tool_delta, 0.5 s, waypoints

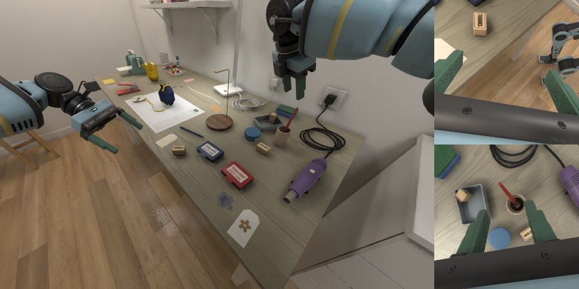R 238 183 443, 42 90 14, 29 1 -96, 48. L -285 293 354, 75 64 -18, -23 -1 -97, 110. Camera 402, 0 68 73, 100 0 0

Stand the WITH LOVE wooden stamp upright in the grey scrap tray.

R466545501486478536500 L500500500501499500500
